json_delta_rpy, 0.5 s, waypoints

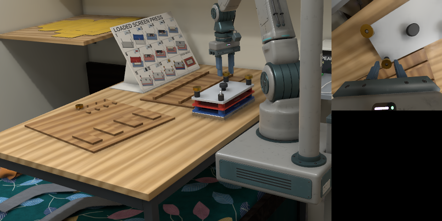R 426 -291 947, -1 0 -100, 39 92 -1, 41. Base. Camera -539 1342 1461, 58 -75 -33, -80 -59 -7

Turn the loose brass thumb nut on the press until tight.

{"arm": {"position": {"x": -0.7, "y": -0.3, "z": 0.2}, "rotation": {"roll": 0.0, "pitch": 0.0, "yaw": 32.8}}, "base": {"forward": 0.1, "left": -0.1, "turn_left": 0.0}}
